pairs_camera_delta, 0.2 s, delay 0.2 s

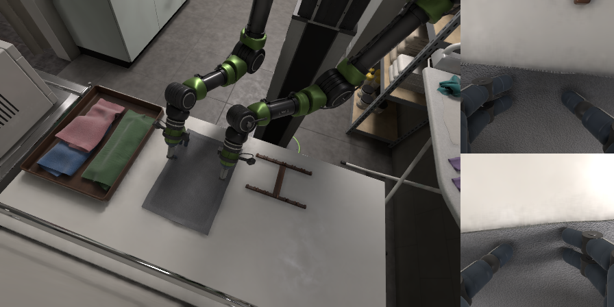R -196 -15 858, -8 47 88, 35 -81 46, 50, tips 0 -34 145, 12 33 147, -12 33 147. L -11 59 835, -9 47 88, -35 81 -47, 49, tips 0 34 145, 12 -33 147, -12 -33 146. Base. Camera 1628, 9 -48 -87

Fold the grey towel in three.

R: position x=+0 y=+1 z=+3 rotation rx=+0.1 ry=+0.1 rz=+0.1 grip=+2 thumb thumb_x=+0 thumb_y=-2 thumb_z=+1 index index_x=+0 index_y=+0 index_z=+0 middle middle_x=+0 middle_y=-1 middle_z=+0 | L: position x=+0 y=+1 z=+2 rotation rx=+0.0 ry=-0.1 rz=+0.2 grip=+1 thumb thumb_x=+0 thumb_y=+1 thumb_z=+1 index index_x=+0 index_y=-1 index_z=+0 middle middle_x=+0 middle_y=+0 middle_z=+0 | base forward=+0 left=+0 turn_left=+0.0
